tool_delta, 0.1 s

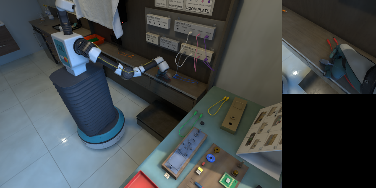R 100 893 1217, -39 91 16, 47 4 88, 15, tips 17 26 106, 17 68 108, 7 44 74, -10 40 66, -22 39 60. Base. Camera 1643, -5 68 73, 100 7 0

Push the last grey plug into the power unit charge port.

R500500514501501499501t500500500i500500500m500500500r500500500l500500500 B500500500
